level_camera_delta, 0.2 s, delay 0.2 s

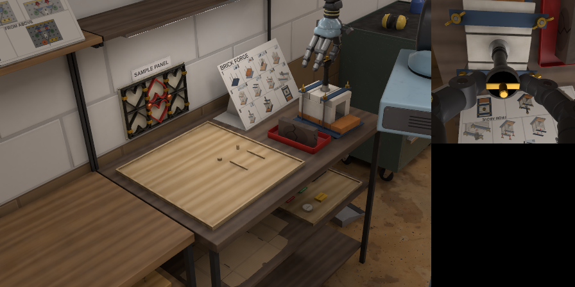R 410 767 1920, -5 100 -4, -76 -6 -65, 34, tips 0 -30 175, 30 107 171, 0 27 178, -30 100 174. Base. Camera 1052, -3 51 86, 100 5 0

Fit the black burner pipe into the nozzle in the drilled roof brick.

R501508500500500500485t500517495i500500500m500474490r500500500 B500500500
